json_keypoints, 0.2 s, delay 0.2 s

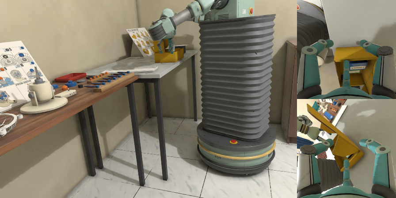R 607 -38 965, -10 87 -48, 35 -42 -83, 75, tips 0 -46 147, 39 23 147, -39 23 146. L 395 226 850, 9 -1 -100, 65 76 5, 74, tips 0 46 147, 39 -23 146, -38 -22 147. Base. Camera -658 1530 1029, 67 -68 -30, -73 -68 -10
{"right": {"points": [619.1, -142.5, 1023.3, 590.5, -18.0, 1004.8, 624.1, -58.4, 925.5], "thumb": [0.0, -45.6, 146.9], "index": [39.2, 23.0, 147.0], "middle": [-39.5, 22.9, 146.4]}, "left": {"points": [384.7, 227.9, 969.2, 425.5, 262.3, 851.7, 364.5, 190.3, 847.5], "thumb": [0.0, 45.7, 146.8], "index": [39.4, -22.6, 146.4], "middle": [-38.4, -22.4, 146.7]}, "base": [0.0, 0.0, 0.000]}

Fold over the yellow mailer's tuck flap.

{"right": {"points": [644.2, -136.3, 1009.9, 635.5, -7.6, 1014.6, 613.2, -41.2, 928.2], "thumb": [0.0, -46.3, 146.9], "index": [39.3, 23.0, 146.9], "middle": [-39.5, 23.1, 146.4]}, "left": {"points": [385.9, 224.6, 958.0, 425.7, 265.0, 841.2, 361.8, 189.5, 835.4], "thumb": [0.0, 46.1, 146.8], "index": [39.1, -21.8, 147.0], "middle": [-44.3, -25.5, 149.7]}, "base": [-0.1, -0.1, 0.000]}
